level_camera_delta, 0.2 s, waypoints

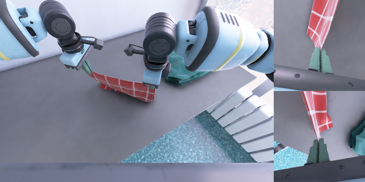R 56 354 281, 3 99 13, 26 -13 96, 2. L -198 355 358, 3 99 13, -27 13 -95, 2. Base. Head 0 54. Camera 1261, 0 81 58, 100 0 0

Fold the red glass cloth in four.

R492527471508500498499 L492527471507500498499 B500499500 E500498
